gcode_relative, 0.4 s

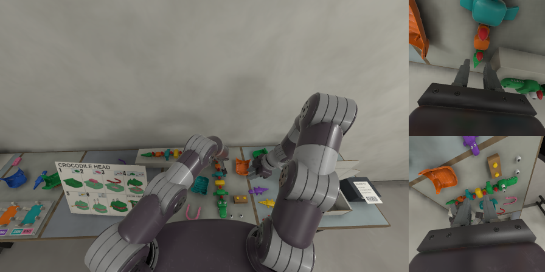R 380 -244 179, 10 38 -92, -97 22 -1, 29. L 551 -108 62, 44 0 -90, 0 100 -1, 33. Base. Head -2 49. Camera 21 -5 892, 65 -2 -76, -4 -100 0

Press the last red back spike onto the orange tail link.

T2 G91 G1 X2.0 Y-0.1 Z-21.5
